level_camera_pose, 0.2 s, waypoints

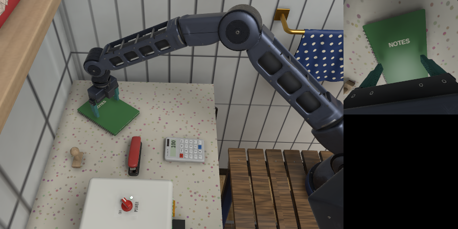R -253 997 894, 0 100 0, 60 0 80, 102. Camera 1042, 0 76 65, 100 -1 0
R437749474500600500560500580102

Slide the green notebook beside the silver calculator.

R436754474
